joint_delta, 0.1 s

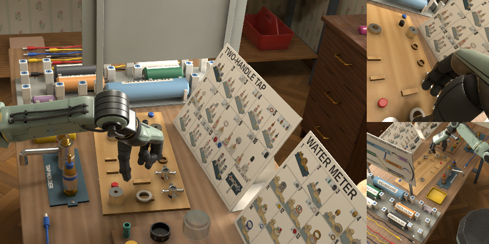R joints 5 18 88 30 -85 -55, 637 62 100, 0 -2 -100, 60 80 -2, 51, tips 19 21 149, 30 91 150, 8 91 150, -13 49 80. Torso joints 757. Base. Camera 620 -978 929, 10 83 -55, 99 -6 9

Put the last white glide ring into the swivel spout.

R515544400539499387499i500499500r500500500 B500500500
